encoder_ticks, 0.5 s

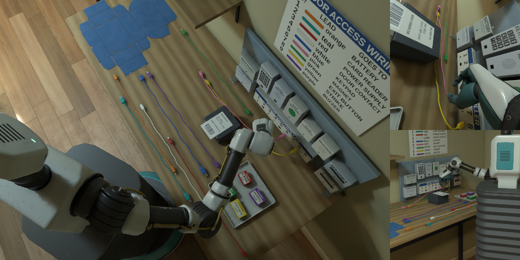R joints 18 39 96 43 -74 -33, 522 -441 103, 13 -28 -95, 85 52 -3, 9, tips 15 30 124, 15 65 125, 6 43 74, -10 40 66, -22 39 59. Torso joints 401. Base. Camera 68 -445 1216, 29 21 -93, 49 -87 -5
2254,2492,3145,2535,1211,1670,9,15,30,124,15,65,125,6,43,74,-10,40,66,-22,39,59,401,0,0,2048

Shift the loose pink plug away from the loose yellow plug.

2270,2436,3162,2468,1162,1774,10,16,30,124,15,65,125,6,43,75,-10,40,66,-22,39,59,401,0,0,2048
